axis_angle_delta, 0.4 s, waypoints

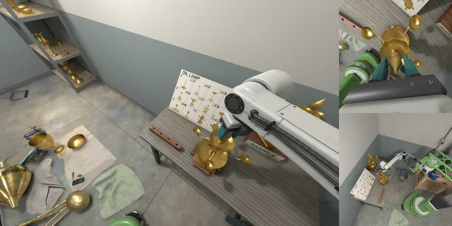R 729 406 282, 0 -1 -100, 99 -13 0, 43. Base. Head 75 52. Camera 462 268 679, 16 59 -79, 97 -26 0

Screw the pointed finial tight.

position: 0.0 0.0 -0.1; rotation: 0.02 0.84 0.54 0.3; gripper: 0.0
base: 0.0 0.0 0.0
head: -0.2 0.0
